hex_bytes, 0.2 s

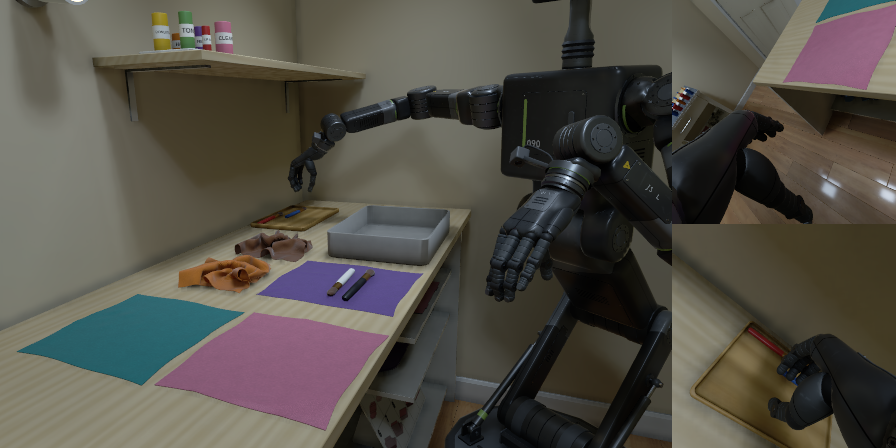R -113 267 1601, 0 100 -1, -94 0 33, 32, tips 15 24 124, 21 70 125, 4 71 125, -12 71 122, -28 72 109. L 267 258 682, 0 100 0, 85 0 53, 96, tips 15 12 123, 21 -106 124, 4 -106 125, -13 -107 122, -28 -104 102. Base. Camera 1191, 0 24 97, 100 2 0

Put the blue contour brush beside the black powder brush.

6918F4825800800800AB5800800800800800800800800800800800800800800800800800800800800800000800800800800800800800800800800800800800800800800800800
